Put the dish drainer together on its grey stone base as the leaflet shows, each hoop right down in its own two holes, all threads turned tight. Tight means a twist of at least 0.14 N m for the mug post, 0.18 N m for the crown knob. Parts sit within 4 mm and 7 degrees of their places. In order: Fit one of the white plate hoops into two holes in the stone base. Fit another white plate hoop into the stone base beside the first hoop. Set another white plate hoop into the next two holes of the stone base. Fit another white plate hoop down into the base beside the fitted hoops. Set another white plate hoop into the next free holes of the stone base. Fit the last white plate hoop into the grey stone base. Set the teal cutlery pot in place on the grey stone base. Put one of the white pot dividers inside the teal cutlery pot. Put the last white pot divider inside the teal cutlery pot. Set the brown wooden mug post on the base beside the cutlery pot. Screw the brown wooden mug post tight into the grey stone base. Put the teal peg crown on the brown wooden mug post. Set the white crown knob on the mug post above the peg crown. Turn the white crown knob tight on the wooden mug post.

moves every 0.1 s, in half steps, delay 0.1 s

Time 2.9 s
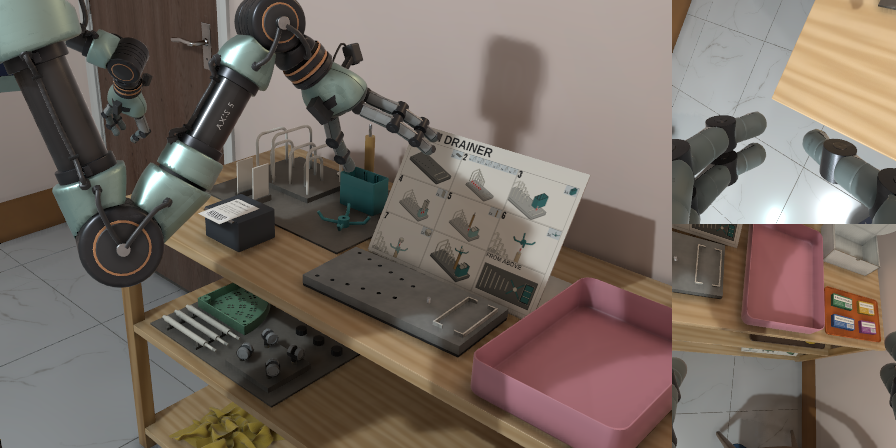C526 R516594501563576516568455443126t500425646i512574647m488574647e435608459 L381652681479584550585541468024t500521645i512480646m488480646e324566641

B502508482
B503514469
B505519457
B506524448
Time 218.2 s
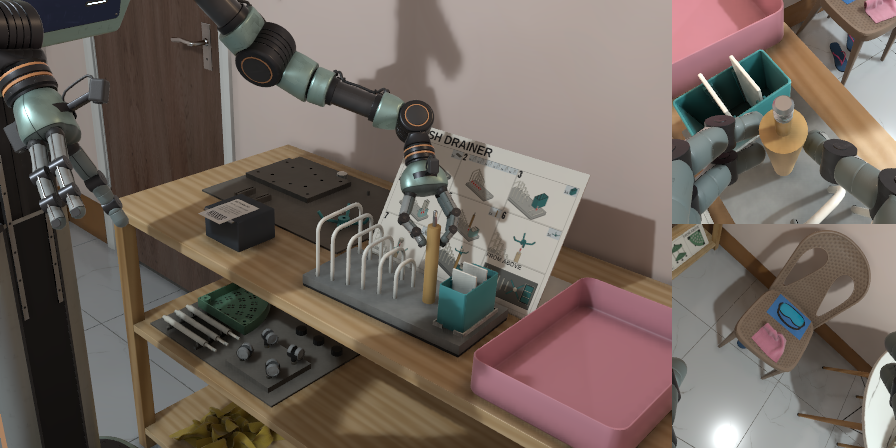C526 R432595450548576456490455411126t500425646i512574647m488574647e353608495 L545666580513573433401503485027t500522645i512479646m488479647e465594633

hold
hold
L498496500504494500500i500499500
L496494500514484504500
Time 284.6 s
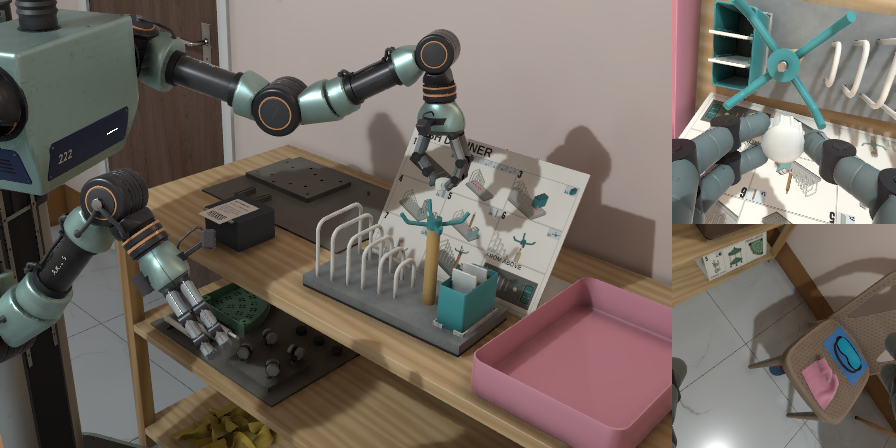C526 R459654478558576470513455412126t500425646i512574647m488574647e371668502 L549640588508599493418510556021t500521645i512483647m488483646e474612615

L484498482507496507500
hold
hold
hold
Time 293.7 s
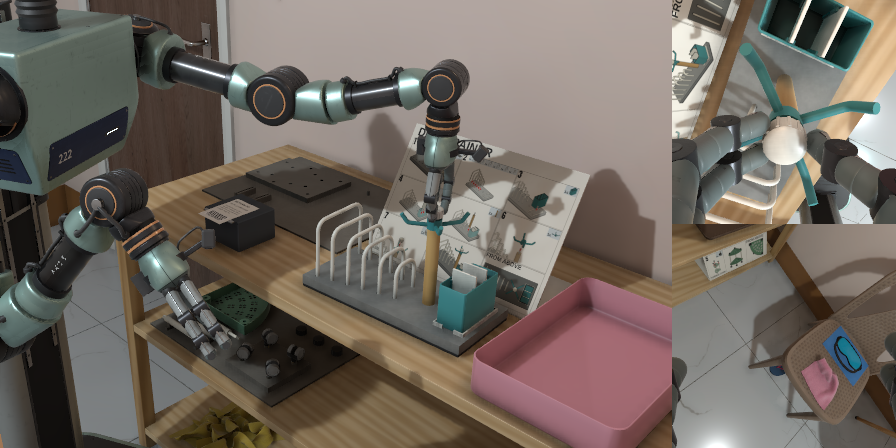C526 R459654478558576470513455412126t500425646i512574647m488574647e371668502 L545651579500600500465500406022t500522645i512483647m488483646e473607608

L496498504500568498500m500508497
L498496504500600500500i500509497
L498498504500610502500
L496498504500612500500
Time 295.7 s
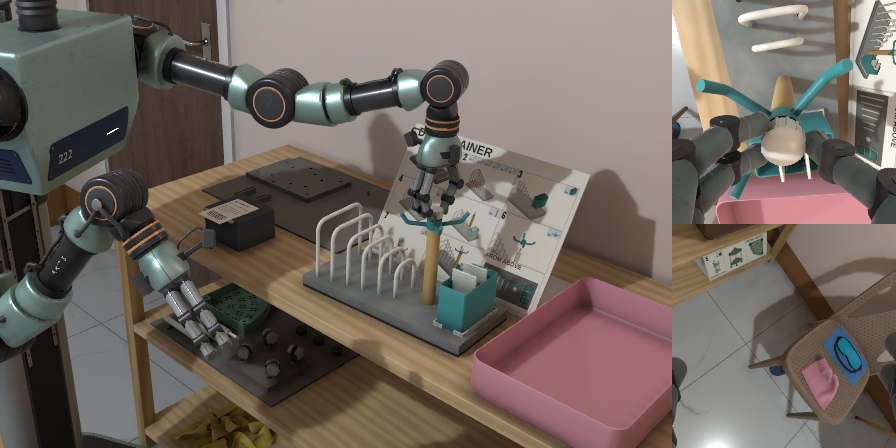C526 R459654478558576470513455412126t500425646i512574647m488574647e371668501 L545651579500600500585500552021t500521645i512483647m488483646e472608608

L496498504500612500500
L496498504500586500500
L496498504500544500500
hold
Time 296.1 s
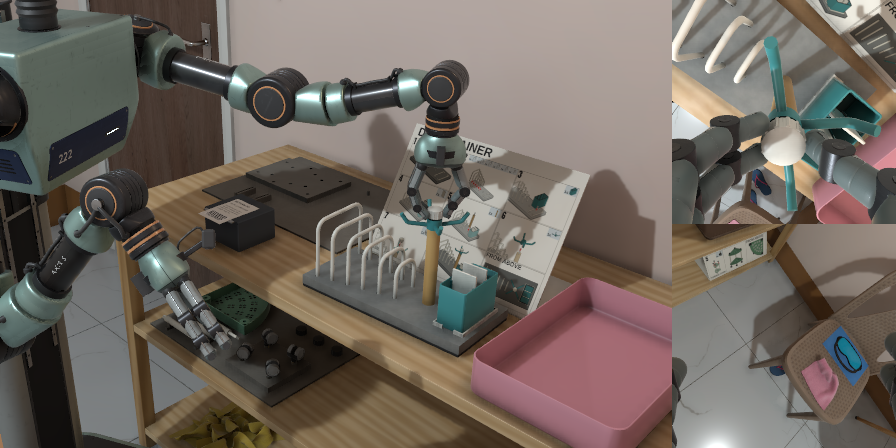C526 R459654478558576470513455412126t500425646i512574647m488574647e371668502 L545651579500600500599500486021t500521645i512483647m488483646e472608608

hold
Lt500491497i500507498m500507498
Lt500497499i500503499m500502499
Lt500501500i500499500m500499500
Lt500502500i500498500m500498500
Lt500503500i500496500m500496500
Lt500504500i500495500m500495500
Lt500504500i500494500m500494500
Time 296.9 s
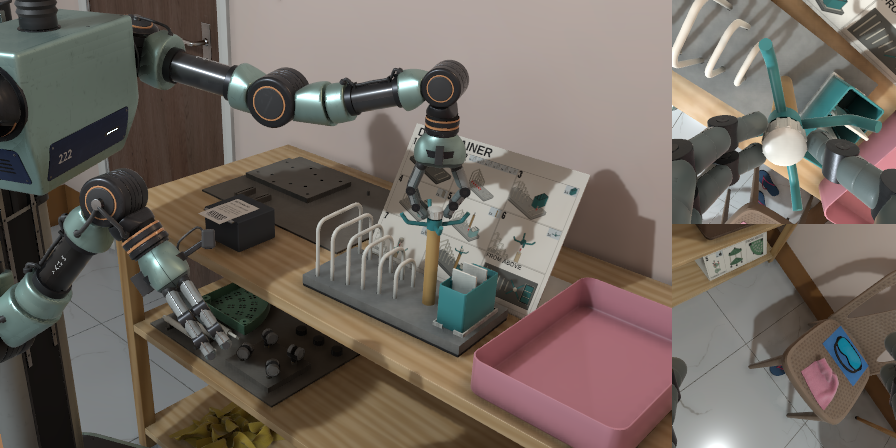C526 R459654478558576470513455412126t500425646i512574647m488574647e371668501 L545651579500600500599500484026t500524646i512481647m488481646e472608608

Lt500501500i500496500
L498496502500492500500
L498496502500454500500
L496498502500414500500
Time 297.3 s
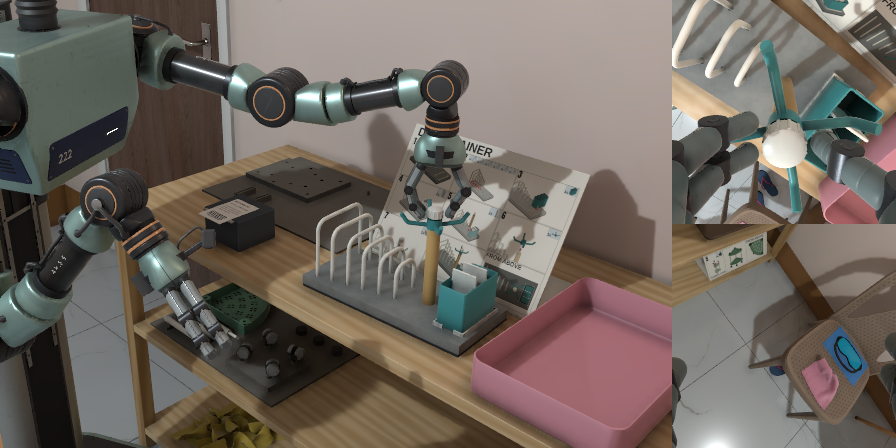C526 R459654478558576470513455412126t500425646i512574647m488574647e371668502 L545651580500600500599500486034t500526646i512475647m488475646e472607608

L496500502500396500500
L496498502500388500500
L496496502500386498500
L496498502500388500500
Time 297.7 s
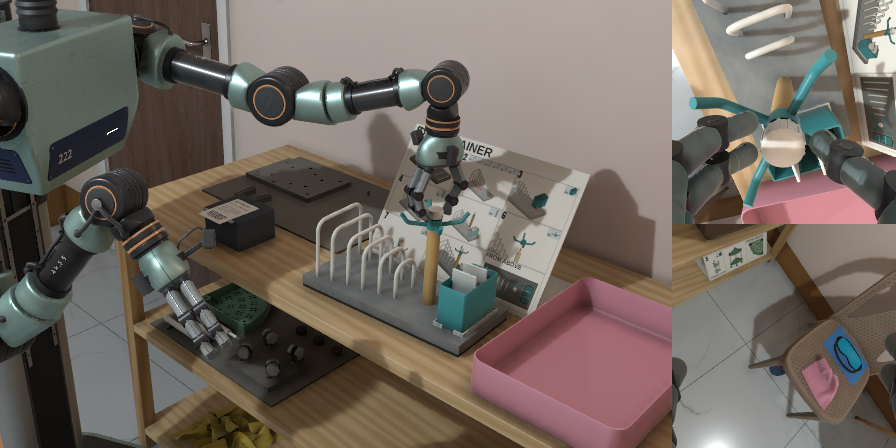C526 R459654478558576470513455412126t500425646i512574647m488574647e371668502 L545651579499600500584501554034t500526646i512475647m488475646e473607608

L496498502500388500500
L498496502500390500500
L496498502500388500500
L496498502500388500500
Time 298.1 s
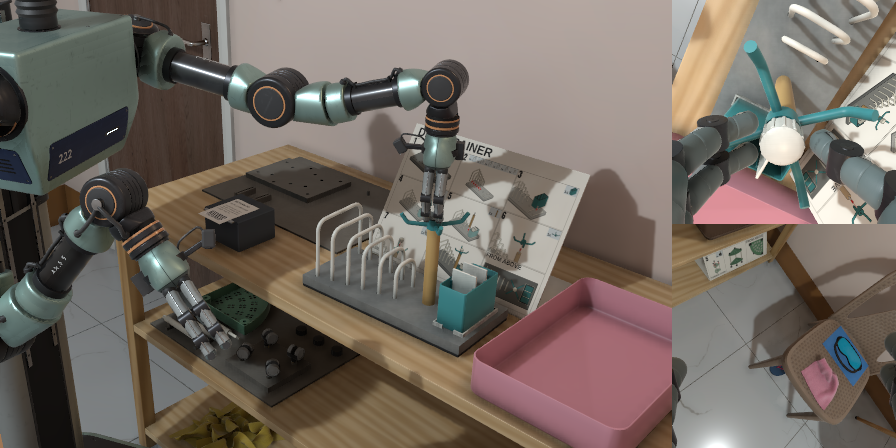C526 R459654478558576470513455412126t500425646i512574647m488574647e371668502 L545651579500600500518500598034t500526646i512475647m488475646e472608608

L496498502500388500500
L496498502500390500500
L496498504500390500500
L498498504500390500500
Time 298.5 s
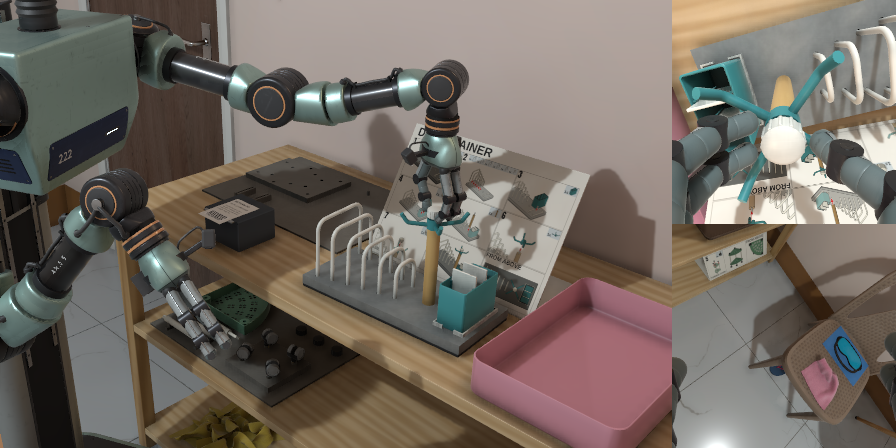C526 R459654478558576470513455412126t500425646i512574647m488574647e371668502 L545651579500600500440500580034t500526646i512475647m488475646e472608608

L498498502500390500500
L496498502500390500500
L496498502500386500500
L496498502500390500500
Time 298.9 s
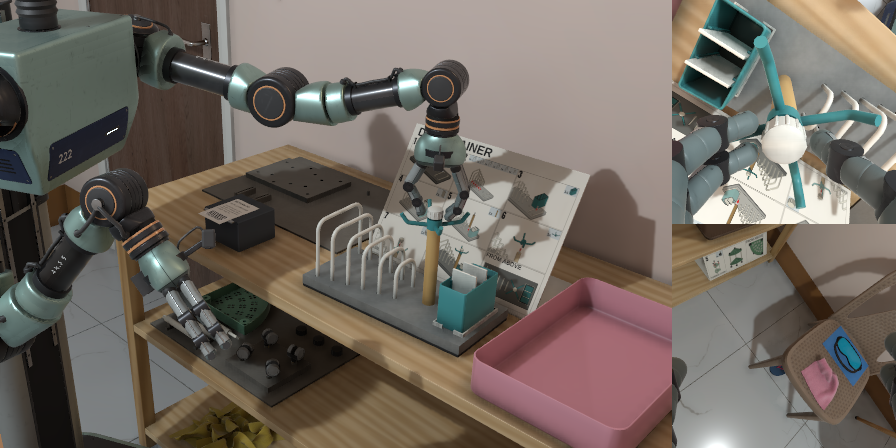C526 R459654478558576470513455412126t500425646i512574647m488574647e371668502 L545651579500600500400500510034t500526646i512475647m488475646e472608608

L498498502500388498500
L496498502502390500500
L496498502500390500500
L498496502500394500500
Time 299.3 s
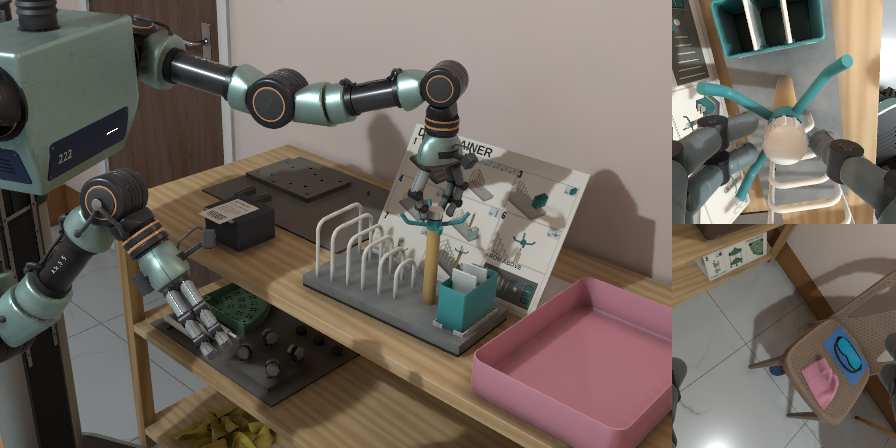C526 R459654478558576470513455412126t500425646i512574647m488574647e371668502 L545651579500600500424500435034t500526646i512475647m488475646e472608608

L496498504500436500500
L496496504500476498500
L496500502
L498498502500500500500t500495500i500504500m500504500
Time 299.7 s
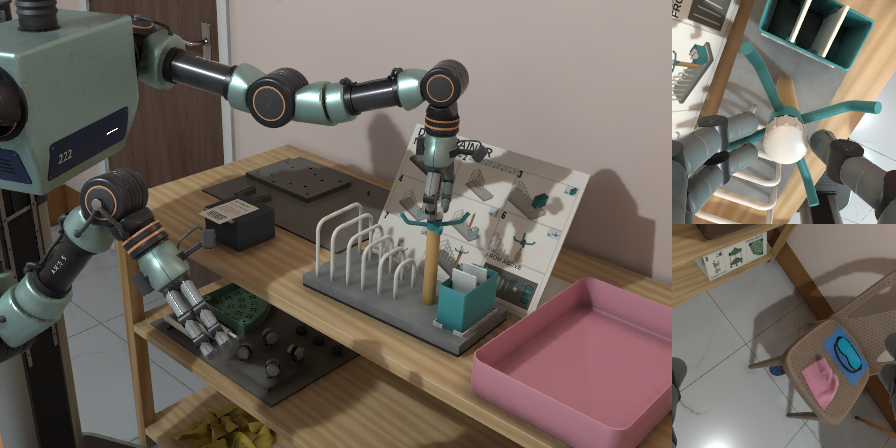C526 R459654478558576470513455412126t500425646i512574647m488574647e371668502 L545651579500600500465500406034t500526646i512475647m488475646e472608608

Li500505500
L496498502t500495500i500505500m500504500
Lt500500499i500505500m500504501
Li500505500m500504500
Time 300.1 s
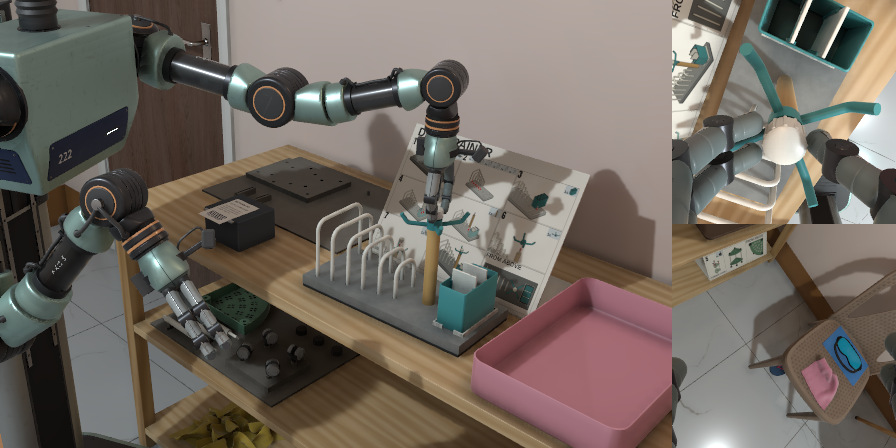C526 R459654478558576470513455412126t500425646i512574647m488574647e371668502 L545651579500600500465500406027t500523646i512479647m488478646e472608608

Li500505500m500505500
Li500501500m500506500
Li500499500
Li500503499m500501499
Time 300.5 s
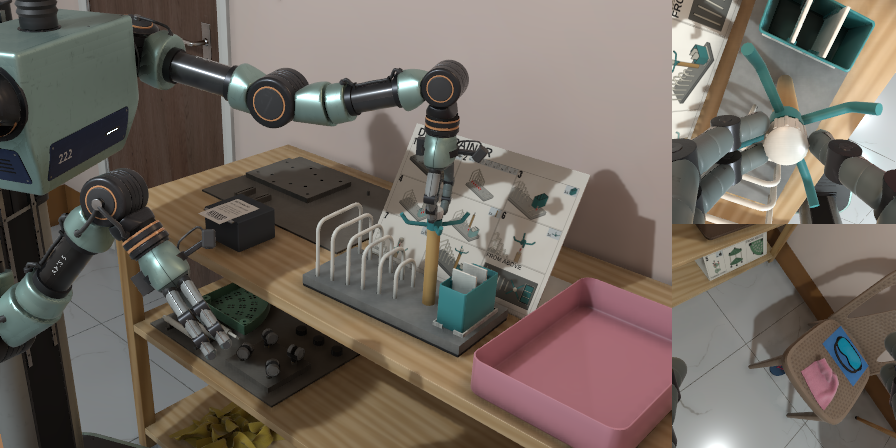C526 R459654478558576470513455412126t500425646i512574647m488574647e371668502 L545651579500600500465500406025t500525645i512482647m488483647e472608608

Lt500494499i500507498m500503498
L496498502500508500500t500493498m500504498
L496498502500546500500t500492498m500506498
L496498502500586500500i500506498
L496498502500606500500t500492498i500507498m500506498
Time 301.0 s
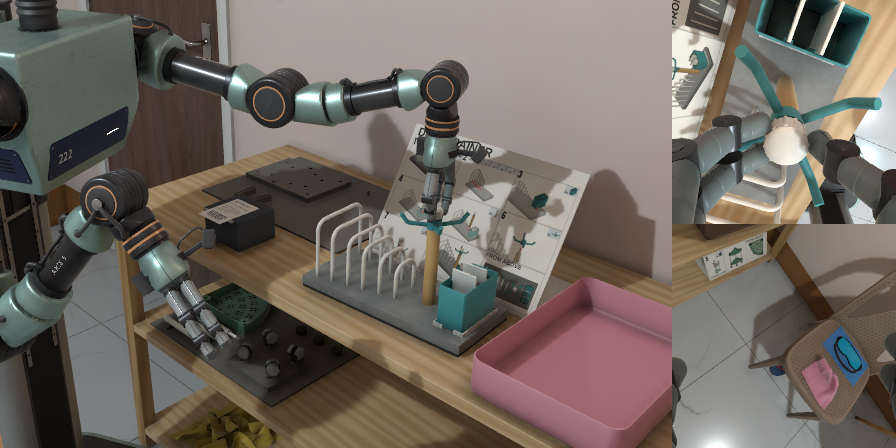C526 R459654478558576470513455412126t500425646i512574647m488574647e371668502 L545651579500600500452500412023t500523645i512484647m488484646e472608608

L496496502500610500500
L496496502500612500500
L496498502500610500500
L496498502500612500500i500508498m500507498
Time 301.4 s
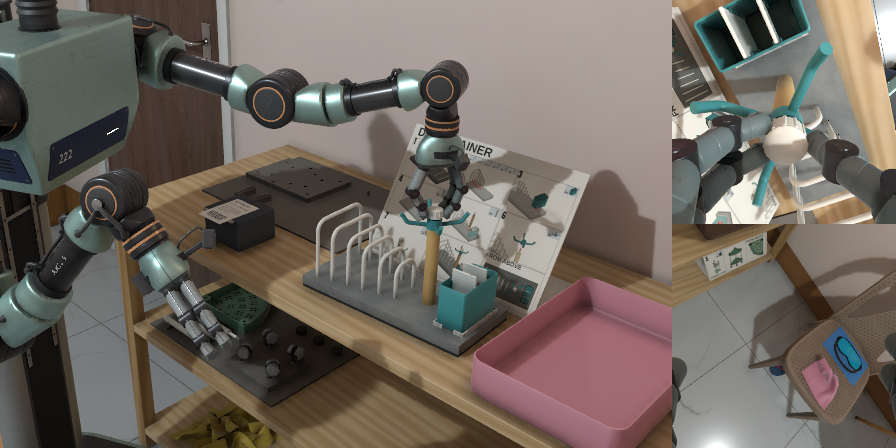C526 R459654478558576470513455412126t500425646i512574647m488574647e371668502 L545651579500600500404501473022t500523645i512483647m488484646e472608608

L496498504500612502500m500506498
L496498504500612502500m500507498
L496498504500612500500t500491497i500509497
L496498504498610500500t500490496i500510496m500509497
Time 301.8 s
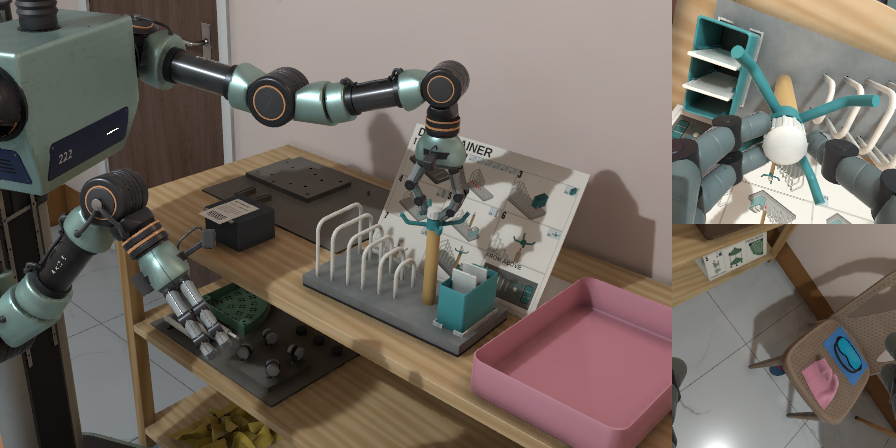C526 R459654478558576470513455412126t500425646i512574647m488574647e371668501 L546651579500600500415500552022t500522645i512483647m488484646e472607608

L496498504500610500500t500491497i500509497m500508497
L496498504500610500500t500490497i500510497m500509497
L496498504500612500500i500510496
L495498506500612500500
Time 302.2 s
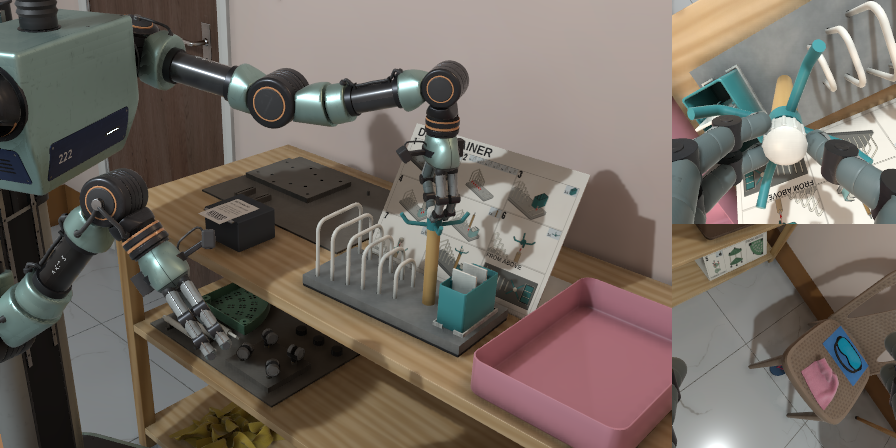C526 R459654478558576470513455412126t500425646i512574647m488574647e371668501 L545651579500600500479500598021t500522645i512484647m488484646e472608608

L495498506500610500500
L495498506500612500500
L498498504500612500500
L498498504500612500500
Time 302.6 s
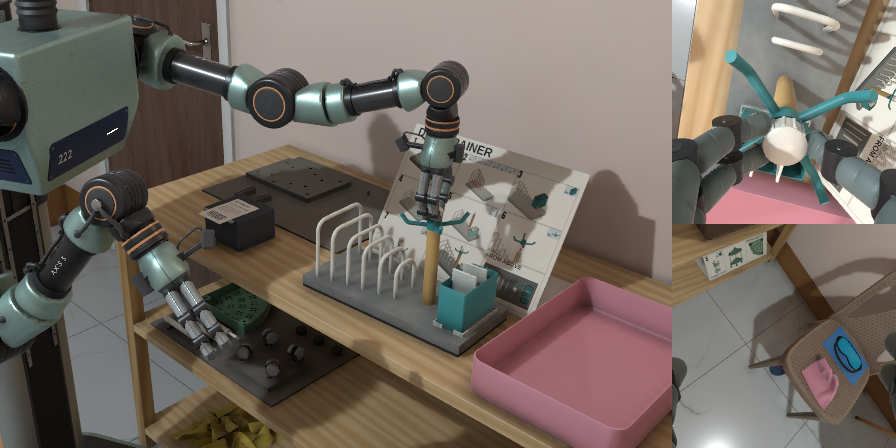C526 R459654478558576470513455412126t500425646i512574647m488574647e371668501 L545651579500600500558501582021t500522645i512484647m488484646e472608608

L498496504500610500500
L498498504500612500500
L498498504500604498500
L498496504500566498500
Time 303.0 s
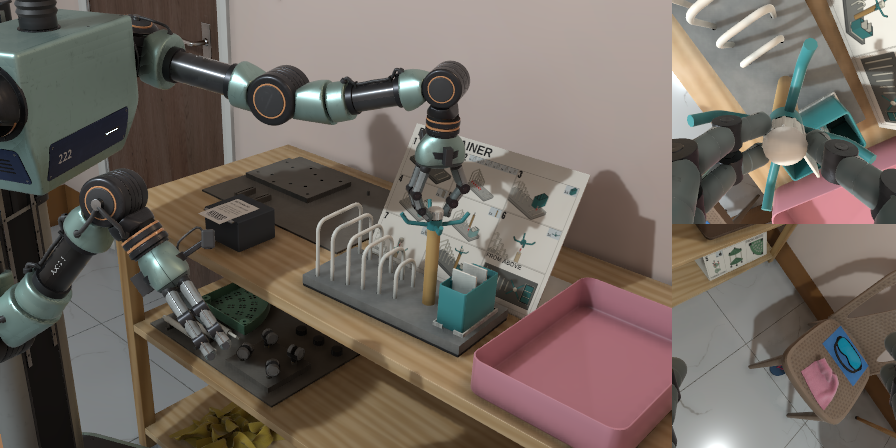C526 R459654478558576470513455412126t500425646i512574647m488574647e371668501 L545651579499600500599501513021t500522645i512484647m488484646e473607608

hold
L498498504500504500500
hold
hold
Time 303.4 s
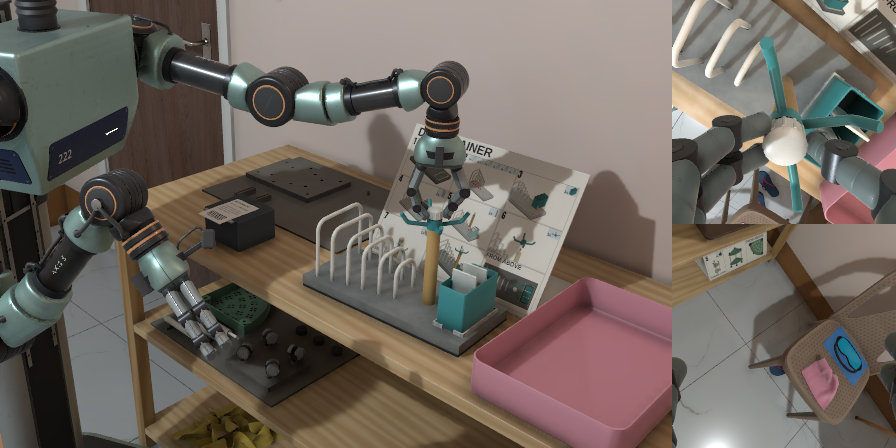C526 R459654478558576470513455412126t500425646i512574647m488574647e371668502 L545651579500600500599501484021t500522645i512484646m488484646e472607608

Lt500492498i500507498m500507498
Lt500497499i500502499m500502499
Lt500501500i500499500m500499500
Lt500502500i500498500m500498500
Lt500503500i500497500m500497500
Lt500504500i500496500m500496500
Lt500503500
Lt500499500i500497500m500497500
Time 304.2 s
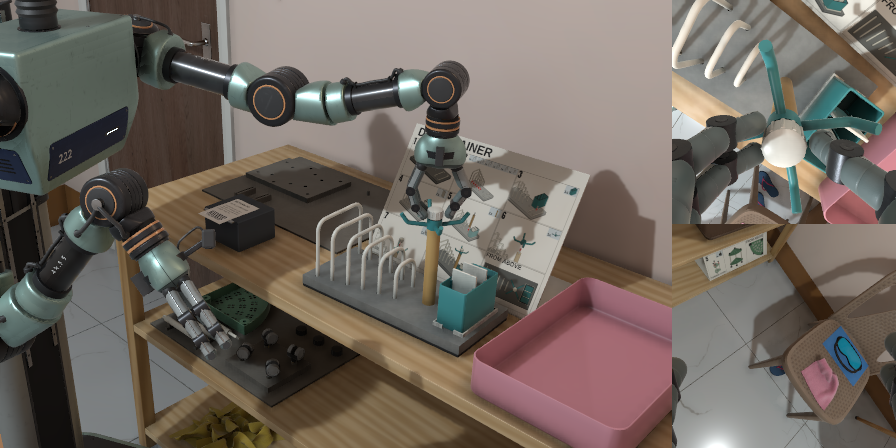C526 R459654478558576470513455412126t500425646i512574647m488574647e371668502 L545651579500600500599500484030t500526645i512480647m488479647e472607608

L496498502500492500500t500499500i500496500m500496500
L496498502500454500500
L496496502500414500500
L496498502500396500500
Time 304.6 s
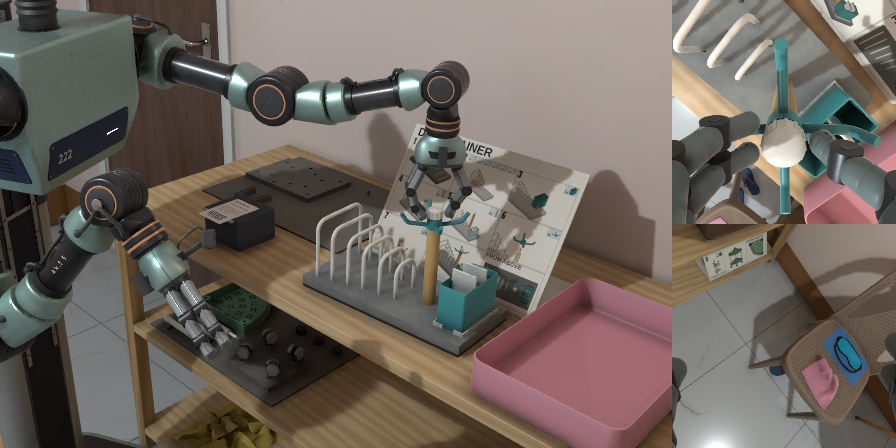C526 R459654478558576470513455412126t500425646i512574647m488574647e371668502 L545651579499600500600501507033t500526645i512476647m488476647e473607608

L496498502500390498500
L496498502500386498500
L496498502500388500500
L498498502500388500500
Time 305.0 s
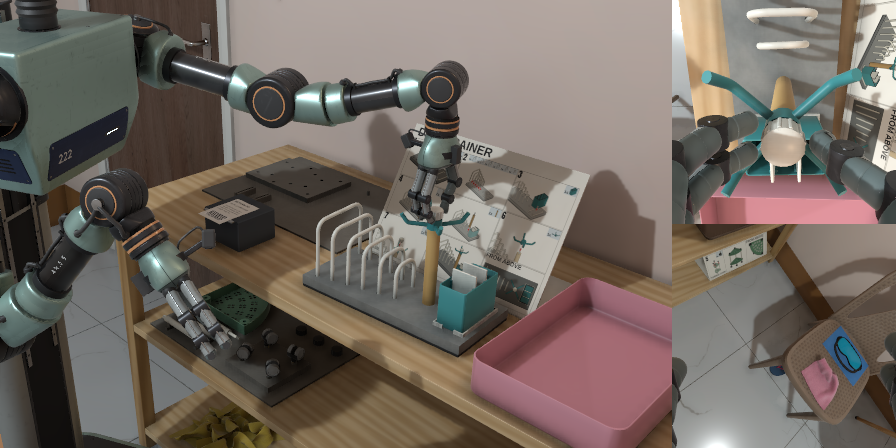C526 R459654478558576470513455412126t500425646i512574647m488574647e371668502 L545651579500600500563500577034t500526645i512475647m488475647e472608608

L498498504500390500500
L496498504500390500500
L496498502500388500500
L496498502500388498500
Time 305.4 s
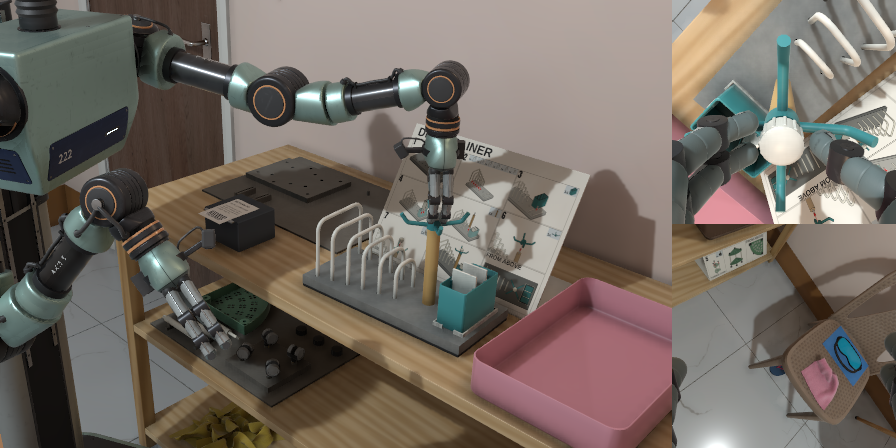C526 R459654478558576470513455412126t500425646i512574647m488574647e371668502 L545651579499600500487500599034t500526645i512475647m488475647e473607608

L496496502500388498500
L496498502500388500500
L496498502500390500500
L496498502500388500500
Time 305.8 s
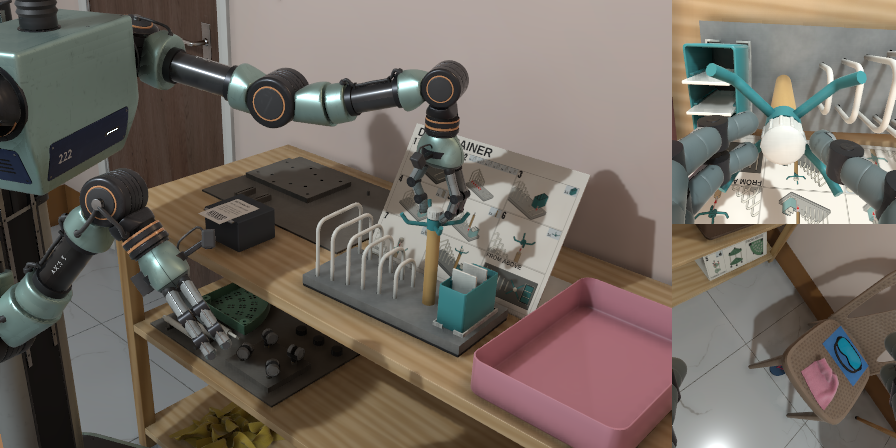C526 R459654478558576470513455412126t500425646i512574647m488574647e371668502 L545651579500600500419500559034t500526645i512475647m488475647e472608608

L498498502500386500500
L498498502500390500500
L496498504500388498500
L496498504500388498500
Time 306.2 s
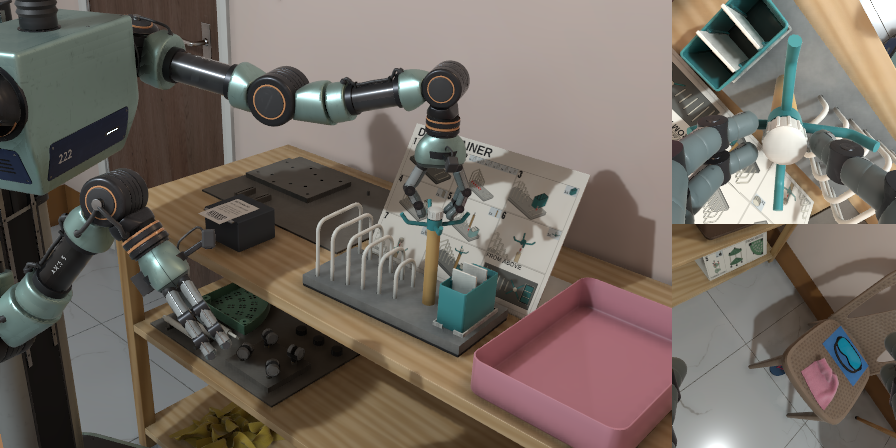C526 R459654478558576470513455412126t500425646i512574647m488574647e371668502 L545651579500600500402500481034t500526645i512475647m488475647e473607608

L496498502500388500500
L496496502500390500500
L496498502500396500500
L498498502500432500500
